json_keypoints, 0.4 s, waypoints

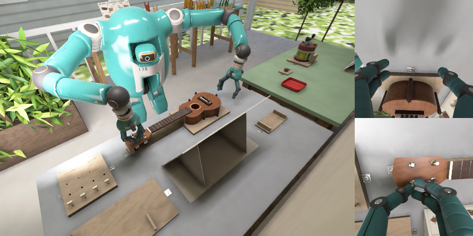R 492 -256 92, -8 8 -99, -7 99 8, 0, tips 0 -8 145, 12 8 147, -12 2 143. L 427 344 56, 1 -28 -96, 100 5 -1, 89, tips 0 54 145, 12 -53 147, -12 -53 147. Base. Camera 995 -347 646, -63 38 -68, 54 84 -3
{"right": {"points": [501.0, -264.9, 211.7, 492.4, -265.8, 91.6, 490.9, -245.9, 93.3], "thumb": [0.0, -7.9, 144.8], "index": [11.5, 8.2, 146.8], "middle": [-11.5, 1.7, 143.4]}, "left": {"points": [425.9, 377.8, 171.4, 481.3, 346.4, 55.8, 372.0, 341.0, 56.7], "thumb": [0.0, 53.8, 145.3], "index": [11.5, -52.9, 146.7], "middle": [-11.5, -52.6, 146.6]}, "base": [0.0, 0.0, 0.000]}

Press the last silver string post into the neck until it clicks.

{"right": {"points": [501.2, -265.5, 208.7, 492.4, -265.8, 88.6, 490.9, -245.9, 90.3], "thumb": [0.0, 0.5, 141.3], "index": [11.5, -6.6, 139.8], "middle": [-11.5, -0.7, 142.2]}, "left": {"points": [426.1, 378.1, 171.4, 481.3, 346.5, 56.1, 373.1, 341.0, 56.6], "thumb": [0.0, 52.8, 146.0], "index": [11.5, -52.9, 146.9], "middle": [-11.5, -53.0, 146.8]}, "base": [-0.1, 0.2, 0.000]}
